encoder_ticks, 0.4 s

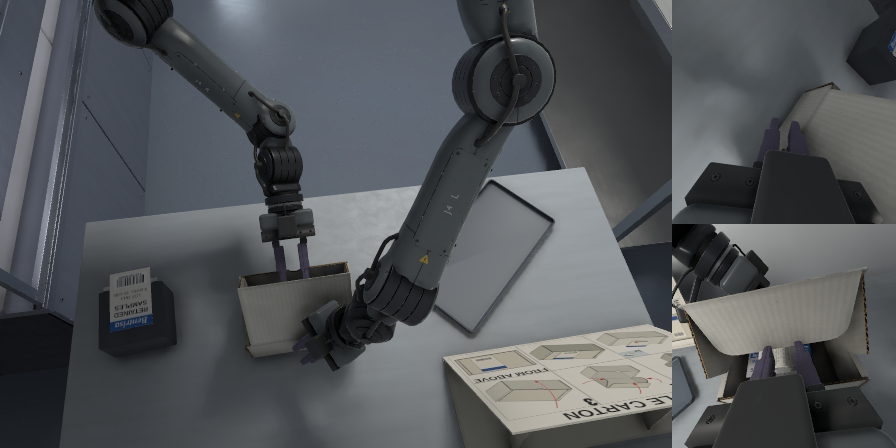R joints 5 -5 -75 52 49 -10 30, 399 100 973, 87 24 -44, 26 -96 0, 30. L joints 45 23 -85 47 -36 8 58, 517 136 941, 14 -50 -86, -73 -64 26, 16. Torso joints 754. Base. Camera 691 207 1792, -45 -5 -89, -12 99 0
2109,1994,1190,2639,2610,1933,2387,30,2559,2315,1087,2584,1644,2140,2709,16,754,0,0,2048

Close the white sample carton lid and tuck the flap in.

2082,2028,1177,2711,2636,1917,2356,30,2581,2391,1084,2728,1639,2108,2658,16,754,0,0,2048
